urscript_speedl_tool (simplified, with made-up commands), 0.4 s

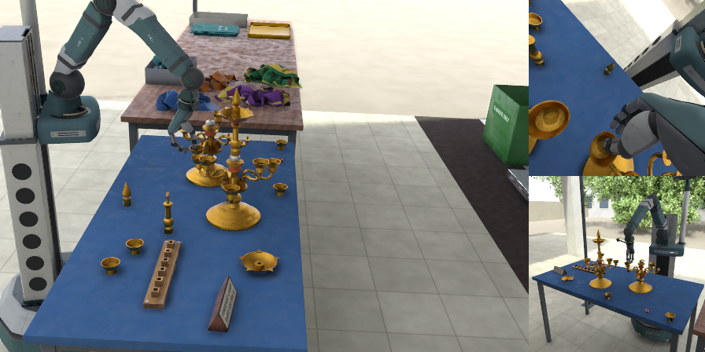R -221 757 1831, 43 90 5, -90 43 1, 20, tips 15 30 125, 21 64 125, 4 64 125. Base. Camera 931, 2 42 91, 100 -4 0

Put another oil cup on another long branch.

speedl(in_tool([0.033, -0.010, -0.083, 0.02, -0.05, -0.02]), a=5)
rq_move(203)
set_thumb([0.000, 0.000, 0.000])
set_index([0.000, 0.000, 0.000])
set_middle([0.000, 0.000, 0.000])
set_base([0.000, 0.000, 0.000])
